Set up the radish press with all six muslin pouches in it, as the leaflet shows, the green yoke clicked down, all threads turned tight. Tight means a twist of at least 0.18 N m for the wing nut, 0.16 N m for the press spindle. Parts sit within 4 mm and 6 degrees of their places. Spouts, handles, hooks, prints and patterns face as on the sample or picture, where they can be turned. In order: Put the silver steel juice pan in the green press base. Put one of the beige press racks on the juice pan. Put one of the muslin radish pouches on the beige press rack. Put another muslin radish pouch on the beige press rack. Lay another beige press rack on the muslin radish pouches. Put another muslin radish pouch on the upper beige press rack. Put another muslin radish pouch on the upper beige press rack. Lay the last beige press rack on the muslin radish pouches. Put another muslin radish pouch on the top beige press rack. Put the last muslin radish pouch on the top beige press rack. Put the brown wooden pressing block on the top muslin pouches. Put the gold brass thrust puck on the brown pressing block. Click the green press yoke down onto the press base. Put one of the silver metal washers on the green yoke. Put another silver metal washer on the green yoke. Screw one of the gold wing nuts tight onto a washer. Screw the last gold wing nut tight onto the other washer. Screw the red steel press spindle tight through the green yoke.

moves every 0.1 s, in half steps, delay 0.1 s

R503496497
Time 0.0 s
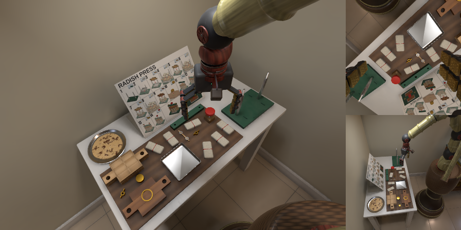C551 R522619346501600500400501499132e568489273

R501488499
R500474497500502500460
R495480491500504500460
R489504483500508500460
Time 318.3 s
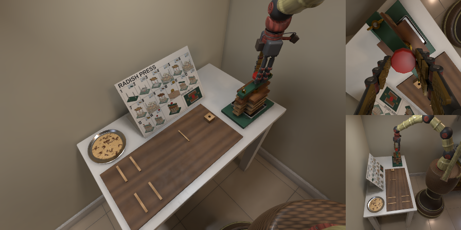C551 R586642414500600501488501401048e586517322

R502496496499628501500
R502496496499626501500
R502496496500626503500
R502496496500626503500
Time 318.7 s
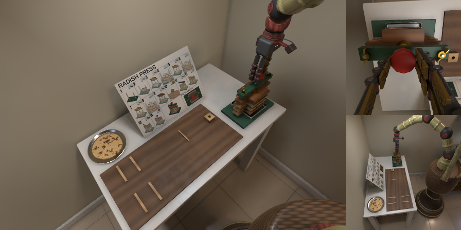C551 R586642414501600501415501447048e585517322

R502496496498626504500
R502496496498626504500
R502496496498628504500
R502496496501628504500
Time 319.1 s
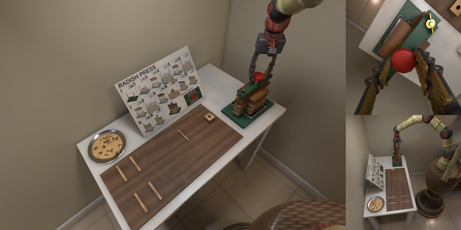C551 R586642414501600501405501532048e585518322

R502496496501626504500
R502496496501626504500
R500496497500628503500
R500496497501628501500
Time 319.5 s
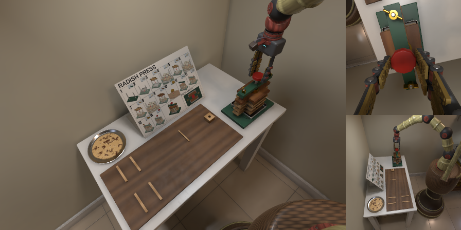C551 R586642414500600500465500594048e586518323

R500496497501626501500
R501496499501626501500
R503496497501626501500
R503496497500624500500
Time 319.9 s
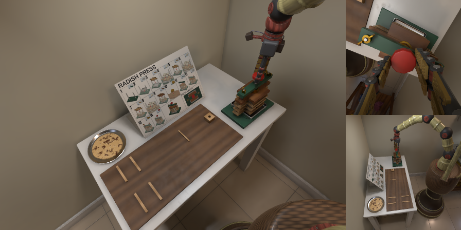C551 R586642414500600501551500586048e586518323

R503496497499606501500
R503496497499582501510
R503496497499548501509
hold
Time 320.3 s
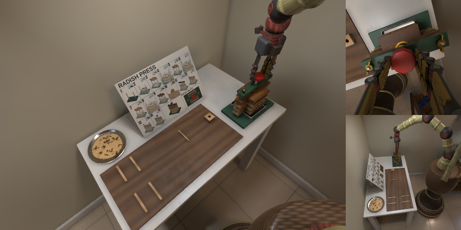C551 R586642414500600501596500528048e586518322

hold
hold
hold
hold
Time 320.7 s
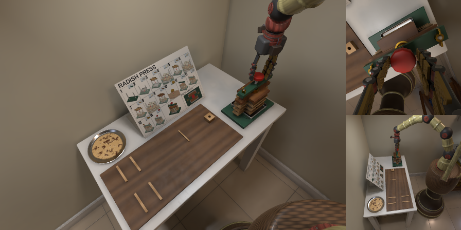C551 R586642414500600500598500520056e586518323

hold
hold
hold
R500496497501472499500
R500496497501438499500
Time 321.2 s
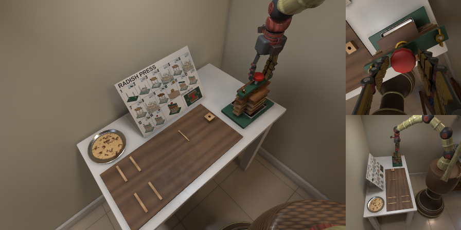C551 R586642414500600500598500521057e586518323

R500496497501406499500
R501496499500388500500
R503498497500376500500
R503498497500374500500
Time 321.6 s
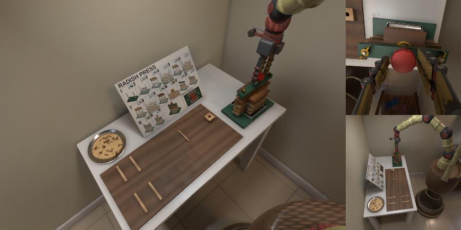C551 R586642414500600501562499578057e585518323

R503496497500374500500
R501494499501374499500
R501496499503374500500
R500498497500374500500
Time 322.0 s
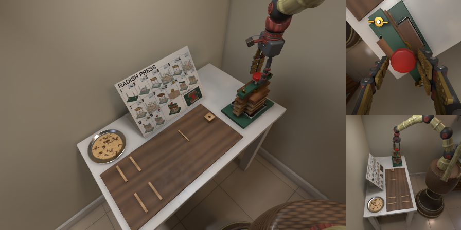C551 R586642414500600501478499598057e586518323

R503498497500374500500
R503498497501372499500
R503496497501372499500
R502496496501374499500
